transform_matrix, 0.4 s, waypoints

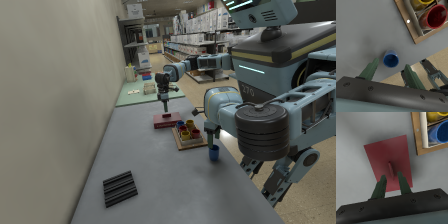R 479 -349 105, 0 0 -100, 6 100 0, 30. L 318 62 102, 1 -1 -100, -71 -71 0, 68. Base. Camera 567 631 546, -9 -90 -43, -98 15 -10
right matrix: -0.998 0.058 0.002 0.479 0.058 0.998 0.004 -0.349 -0.002 0.005 -1.000 0.105; gripper: 0.030
left matrix: 0.709 -0.705 0.010 0.318 -0.705 -0.709 -0.012 0.062 0.015 0.002 -1.000 0.102; gripper: 0.068
base: 0.000 0.000 0.000

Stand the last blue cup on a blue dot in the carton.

right matrix: -0.998 0.058 0.002 0.479 0.058 0.998 0.004 -0.349 -0.002 0.004 -1.000 0.105
left matrix: 0.709 -0.705 0.007 0.318 -0.705 -0.709 -0.007 0.066 0.010 0.000 -1.000 0.063
